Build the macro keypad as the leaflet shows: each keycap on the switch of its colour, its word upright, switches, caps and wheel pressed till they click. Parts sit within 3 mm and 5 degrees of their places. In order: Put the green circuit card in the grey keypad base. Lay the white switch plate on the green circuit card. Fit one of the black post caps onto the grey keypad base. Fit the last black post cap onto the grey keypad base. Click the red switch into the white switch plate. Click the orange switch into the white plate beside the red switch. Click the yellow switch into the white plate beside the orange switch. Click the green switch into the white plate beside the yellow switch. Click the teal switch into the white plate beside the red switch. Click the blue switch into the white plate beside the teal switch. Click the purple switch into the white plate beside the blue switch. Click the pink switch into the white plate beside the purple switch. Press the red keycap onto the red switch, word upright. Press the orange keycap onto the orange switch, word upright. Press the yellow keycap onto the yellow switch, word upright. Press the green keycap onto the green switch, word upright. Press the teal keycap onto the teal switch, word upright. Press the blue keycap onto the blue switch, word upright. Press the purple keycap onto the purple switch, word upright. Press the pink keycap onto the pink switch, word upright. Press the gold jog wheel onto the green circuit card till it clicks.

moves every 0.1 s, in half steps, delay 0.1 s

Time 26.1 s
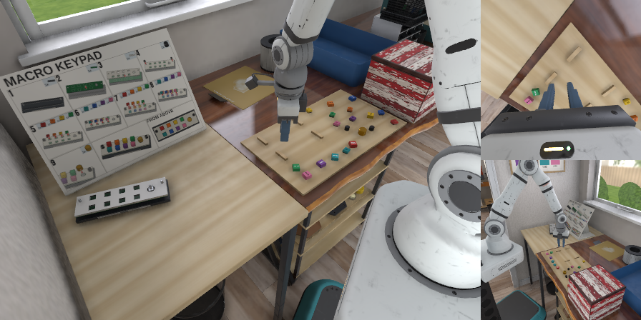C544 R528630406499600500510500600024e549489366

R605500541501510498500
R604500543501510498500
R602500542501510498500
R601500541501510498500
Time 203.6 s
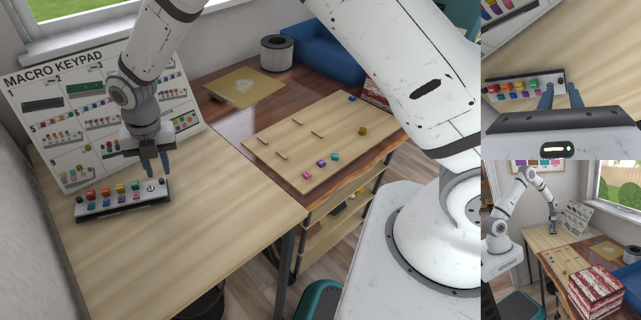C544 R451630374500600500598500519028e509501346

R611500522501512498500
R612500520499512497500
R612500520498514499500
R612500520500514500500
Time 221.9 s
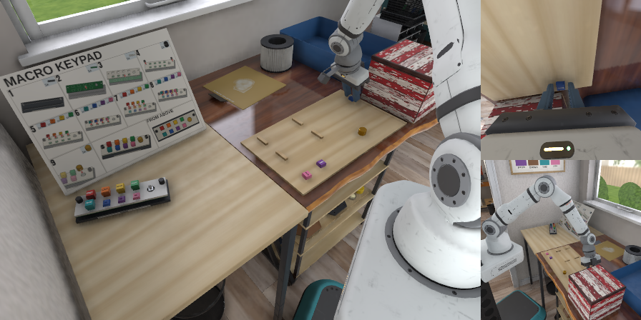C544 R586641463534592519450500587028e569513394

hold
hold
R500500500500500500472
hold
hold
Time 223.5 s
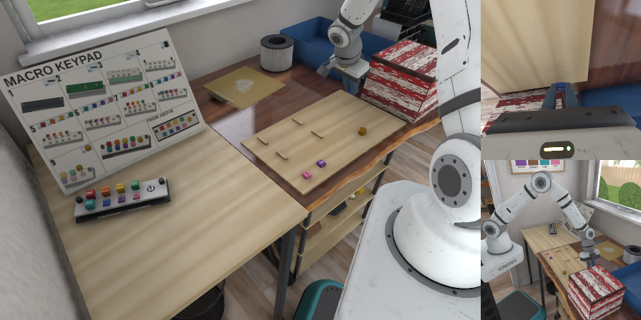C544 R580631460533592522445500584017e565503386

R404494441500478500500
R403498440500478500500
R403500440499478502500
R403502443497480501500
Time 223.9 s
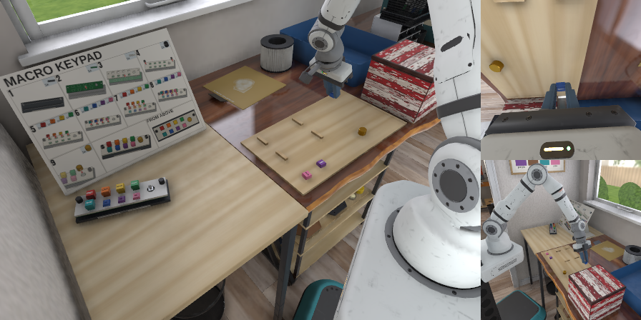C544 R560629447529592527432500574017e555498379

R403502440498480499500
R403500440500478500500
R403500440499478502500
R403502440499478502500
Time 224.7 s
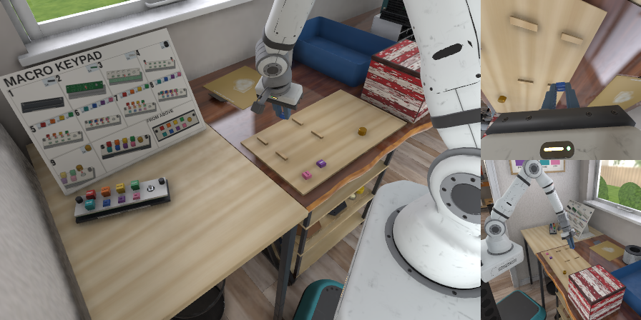C544 R520629423520592535413500549017e534494364

R403500440499478502500
R403500440499478502500
R403500440500478500500
R403500440500478500500
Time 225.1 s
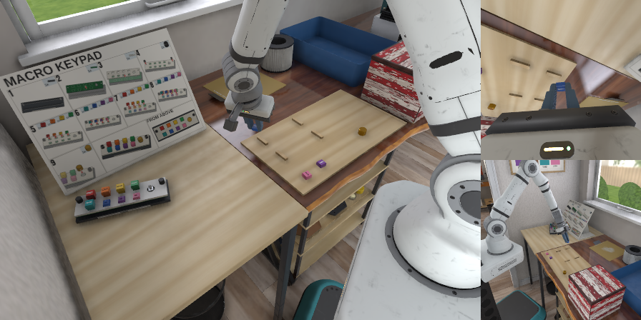C544 R499629410514592537406500535017e524494355

R403500440499478502500
R403500440497478501500
R403500440497478501500
R403500440500478500500
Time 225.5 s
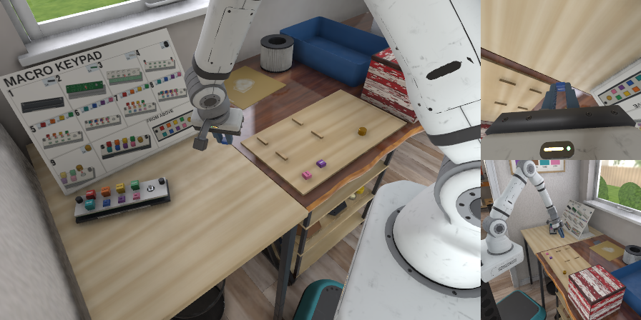C544 R479629397508592538402500520017e515496347

R404500439500478500500
R402498438499480502500
R401498439499480502500
R403500440500478500500
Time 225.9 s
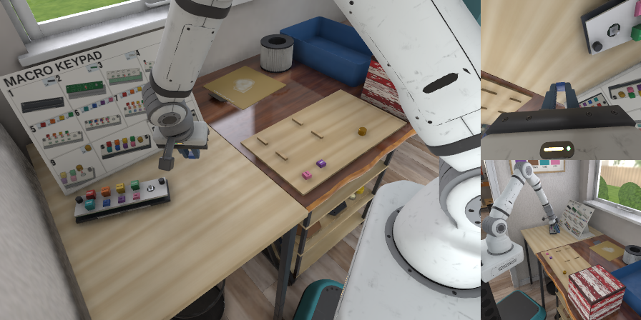C544 R458629385502592539400500505017e507500339

R403500440500478500500
R404500439499478502500
R405498440499478502500
R406498442499478502500
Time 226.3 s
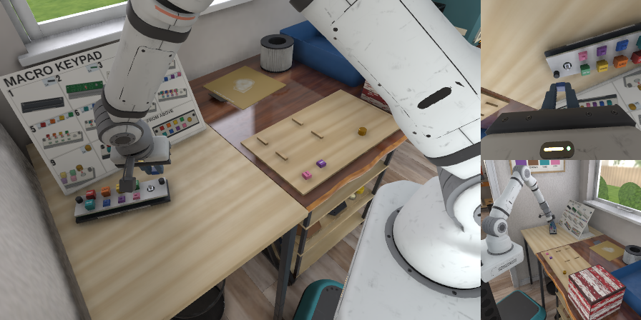C544 R438630372496592539401500489017e499506331

R415500447500482500500
R427502454500484500500
R442506464499488502500
R455508473501490503500
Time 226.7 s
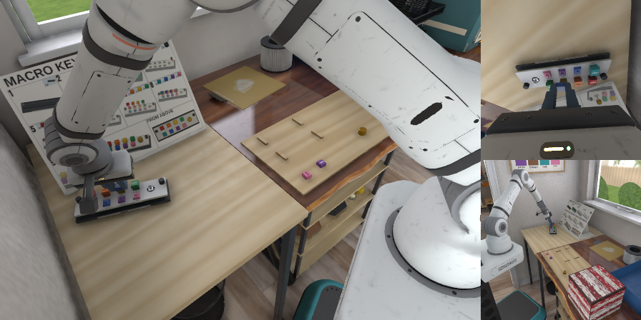C544 R421630361492592538403501476017e493512326

R471510482
R485510490500498500500
R495506497
hold
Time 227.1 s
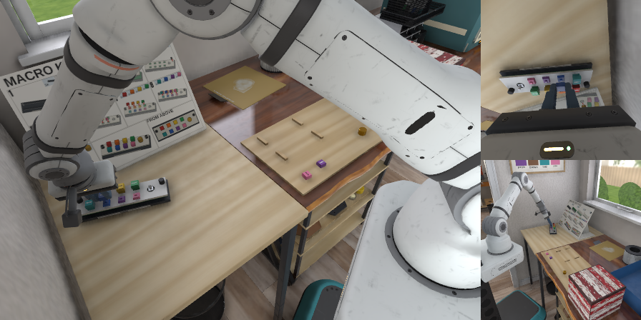C544 R416632358490592538404500473017e491515325

hold
hold
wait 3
R502506501
R501512503
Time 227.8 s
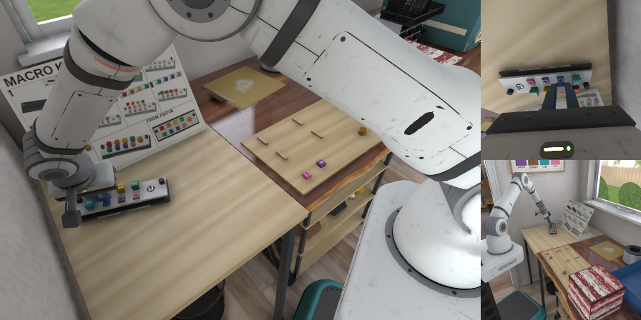C544 R416633358490592538404500473017e490515325

R501514503
R500510500
R501508498
R500508500
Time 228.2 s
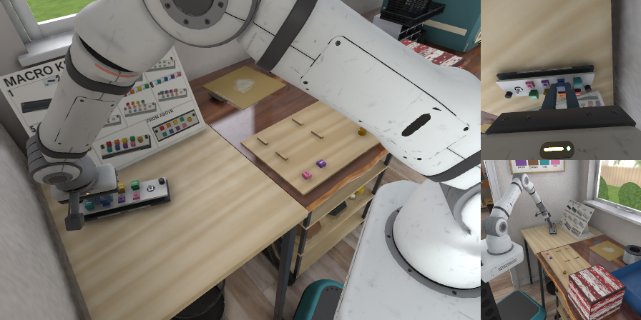C544 R416635358490592538404500473017e490517325

R499510502
R499512502
R499516502
R498520504
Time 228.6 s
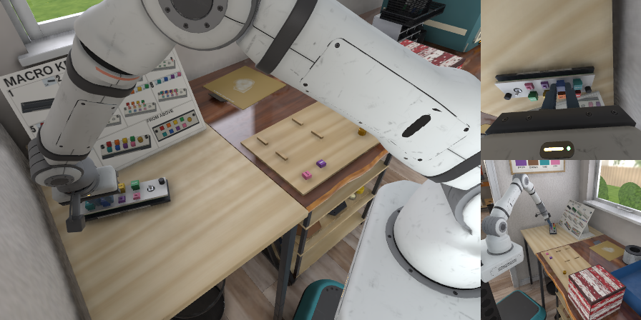C544 R416636358489592538404500473017e489517325

hold
R500520504
hold
hold
R499508502
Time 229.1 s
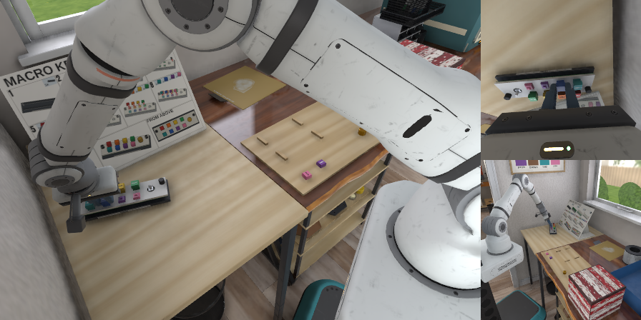C544 R416636358489592538404500473017e489517325

R500496500
R500494500
hold
hold
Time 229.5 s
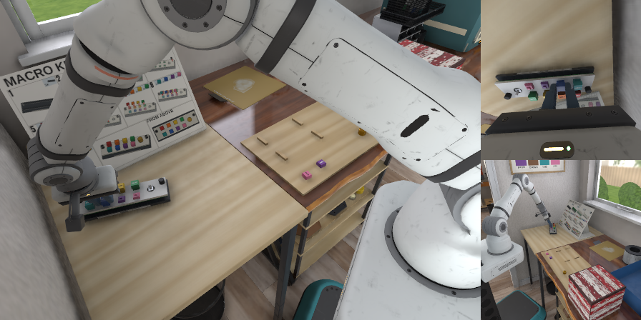C544 R416636358490592537404500473017e489517325

R500496500500500500510
R500496500502500501505
hold
hold
hold
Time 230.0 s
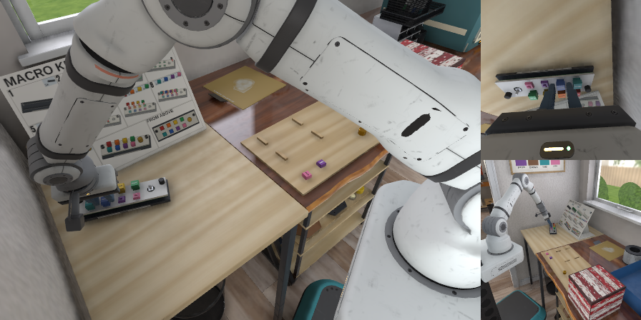C544 R416635358489592538404500473022e490517325

hold
R504484500
R510470503498502499506
R530470507497514501500
R551484512496528500500
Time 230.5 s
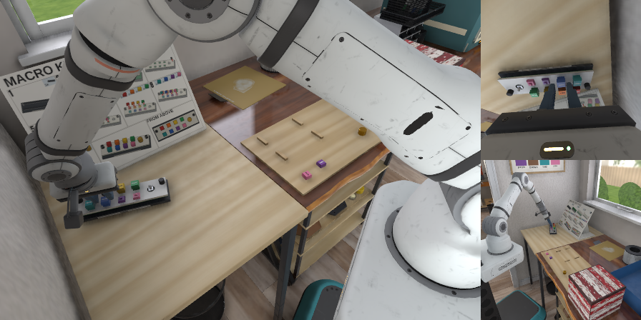C544 R417631359490592537403500475027e492513325

R560492515496536500500
R563496514494538499500
R566500513494538499500
R565500515494538499500
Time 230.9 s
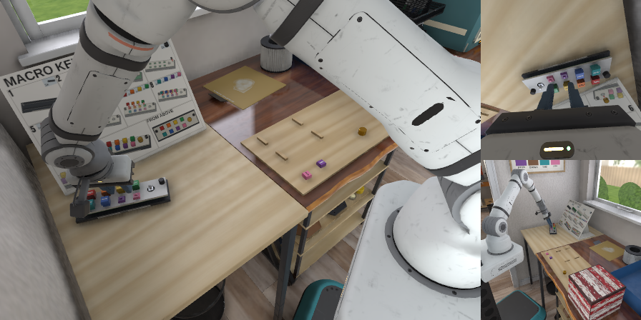C544 R430630361499594535400499500028e496508328

R563500514494538499500
R561500513496538500500
R563500514495538502500
R563502514495538502500
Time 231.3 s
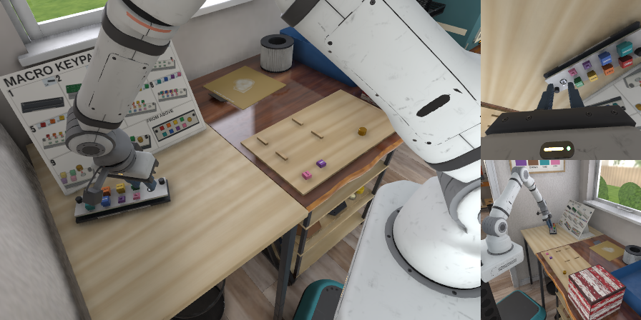C544 R443630364508595531404500528028e500504331

R563500514495540502500
R562500511495538502500
R562500511495538502500
R560500512495538502500
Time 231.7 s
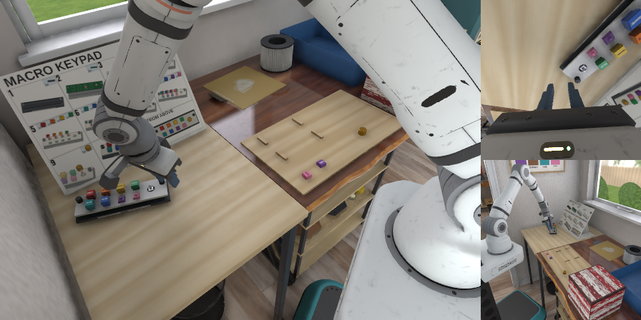C544 R456630367514596524415499553028e505500335

R559502514496538503500
R561500513496538503500
R561500513496538503500
R561500513495538504500
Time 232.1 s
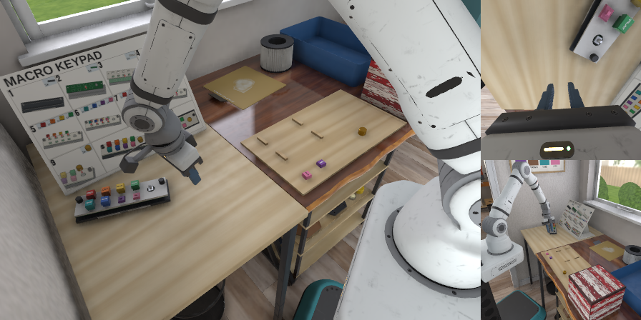C544 R469630370518597516433500575028e510497339

R560500512497538505500
R561500513497538505500
R559500514497538505500
R559500514496538503500
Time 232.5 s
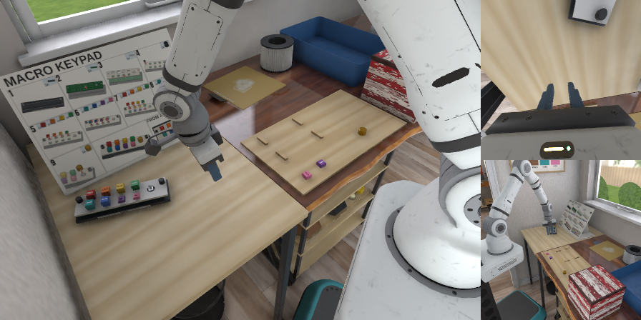C544 R481630372518598509457499590028e517493343

R559500514498538504500
R560500512500538504500
R560500512499538506500
R559500514499538506500
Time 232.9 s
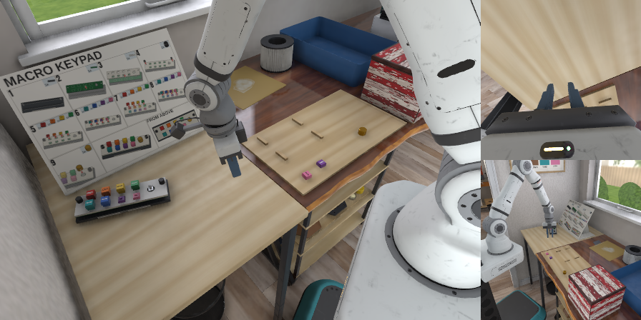C544 R494630375516599503483500599028e524490347

R558500515500538504500
R559500514500538504500
R559500514500538504500
R559500514500538504500
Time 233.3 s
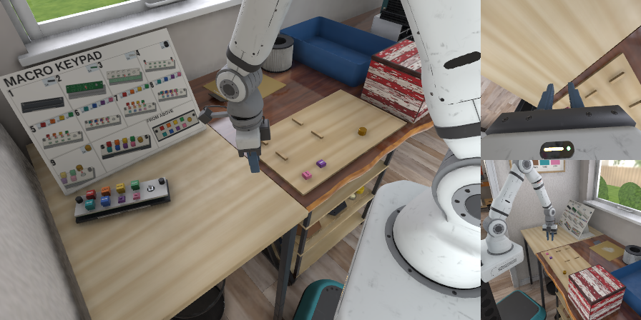C544 R506630378512599499511500599028e531488351

R558500515500538504500
R558500515502538505500
R560500515503538504500
R559500514503538504500
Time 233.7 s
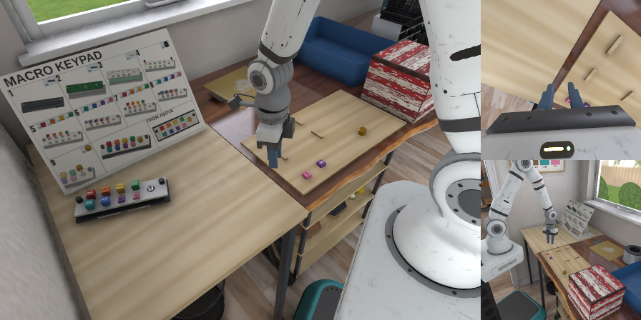C544 R518630381508600496539500592028e539486354

R558500515503538504500
R559500516503538504500
R559500516504538505500
R558502515504538505500
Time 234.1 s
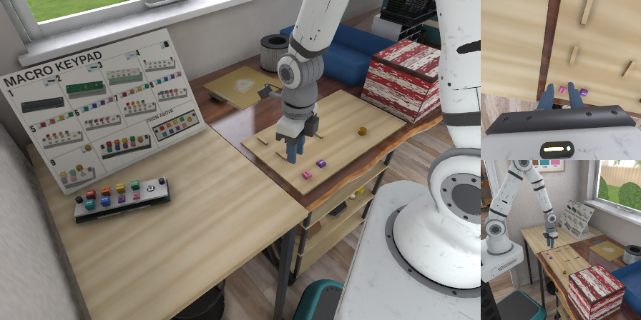C544 R530630384504600496563500578028e547484357

R558506515505538503500
R555510516504538502500
R548518512504532502500
R538526509504524502500
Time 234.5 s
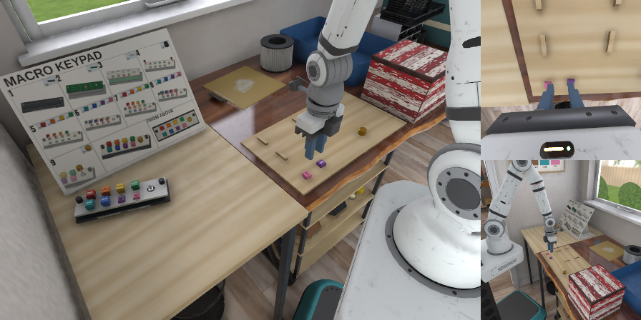C544 R542632388500600499581500558028e554485361

R522526505502514501500
R509520505
hold
hold
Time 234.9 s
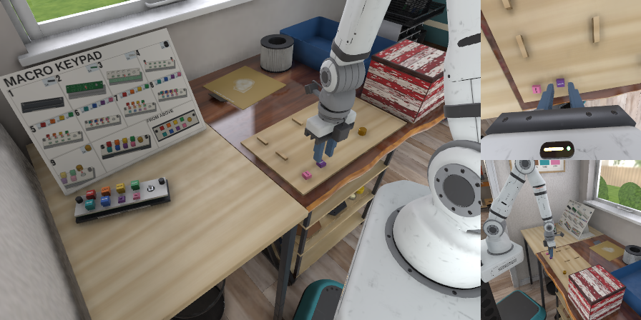C544 R546637389500600500586500551028e554488365

hold
hold
hold
R498510499
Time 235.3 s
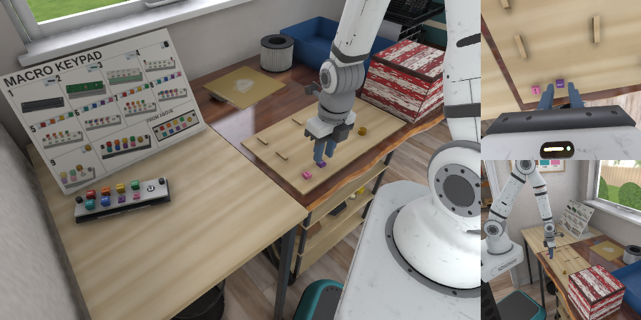C544 R546637389500600500586500551028e554487365

R498518499
R498520499
R500518500500502500500
R500514500
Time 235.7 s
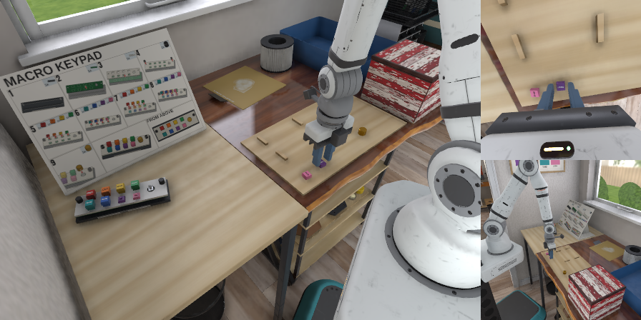C544 R546640389500600500586500550028e553490369

R500510500
hold
hold
R500500500500500500472
hold
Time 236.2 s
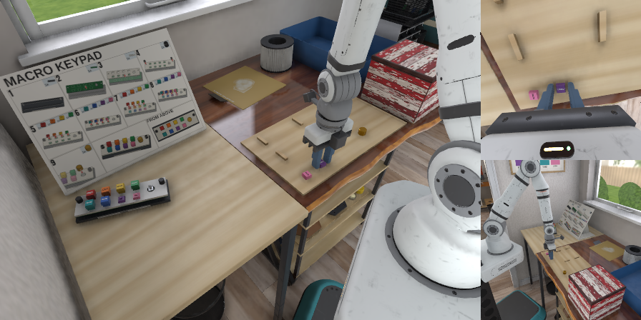C544 R546642389500600500587500550028e552491370

hold
hold
hold
hold
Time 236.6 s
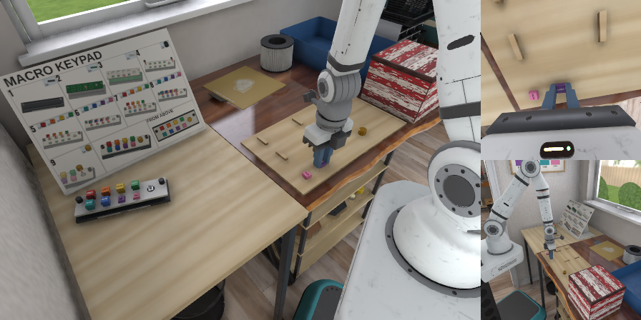C544 R546642389500600500587500550017e552491370

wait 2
R500482500
R496464498
R479450493
R456446490500504500500
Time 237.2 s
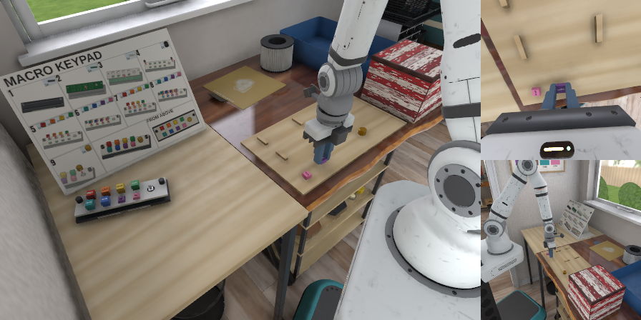C544 R544635388500600500587500550017e553487364

R424460484500506500500
R403480477500506500500
R391494475500506500500
R388498476499506502500
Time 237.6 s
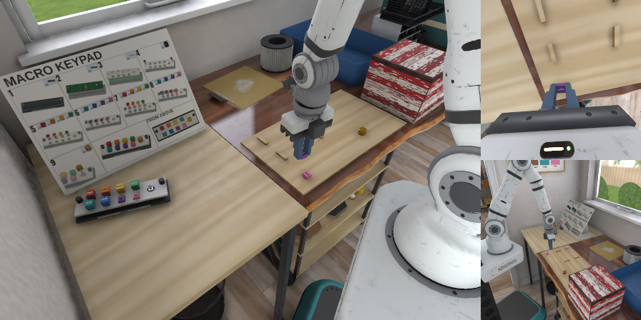C544 R526630384501600501589499546017e545484355

R389500474499506502500
R389500474499506502500
R389500474499508502500
R391500475498508504500
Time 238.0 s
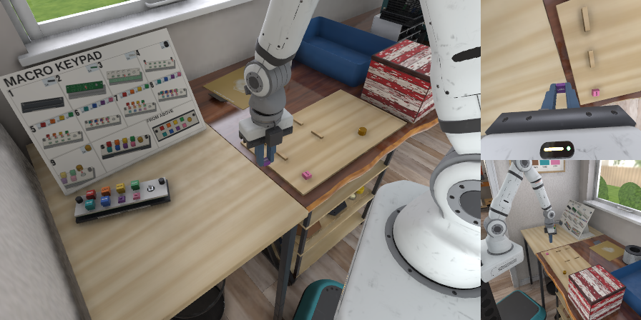C544 R503630379501600501591499542017e533487350

R391502475499506502500
R389502474499506502500
R389500474499506502500
R391500475499506502500
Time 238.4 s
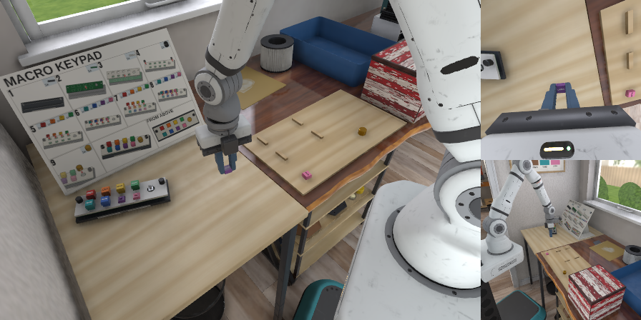C544 R480630373501600500593499537017e521492346

R390500477499506502500
R390500477499506502500
R391498475499508502500
R391498475499508502500
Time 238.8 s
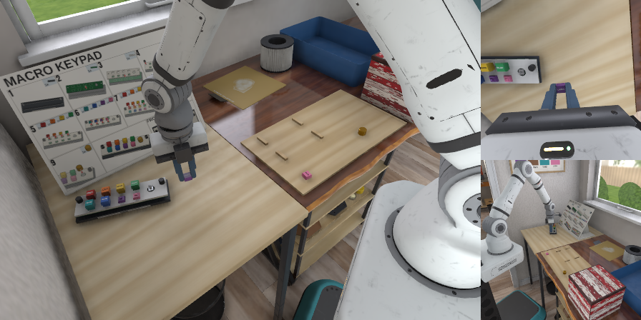C544 R457630368500600500594500533017e510498342

R393500476499506502500
R397500476500506500500
R408500477500506500500
R419502481
